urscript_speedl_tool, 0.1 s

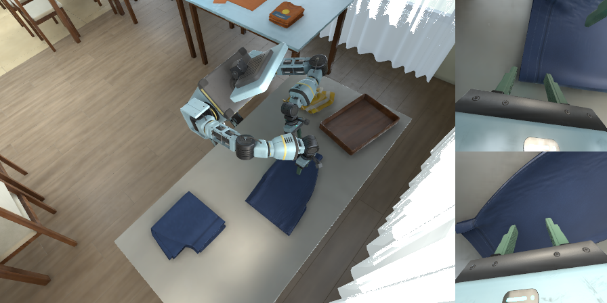R 251 1359 716, -8 99 -8, -68 -11 -72, 58. L 242 1358 904, 20 92 -32, -69 -10 -72, 56. Base. Camera 1404, -9 84 53, 99 11 0

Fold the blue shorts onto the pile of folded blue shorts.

speedl(in_tool([0.000, 0.000, 0.000, 0.00, 0.00, 0.00]), a=5) # right
rq_move(120) # right
speedl(in_tool([-0.001, 0.073, 0.007, 0.00, 0.00, 0.00]), a=5) # left
rq_move(125) # left
set_base([0.000, 0.073, 0.00])
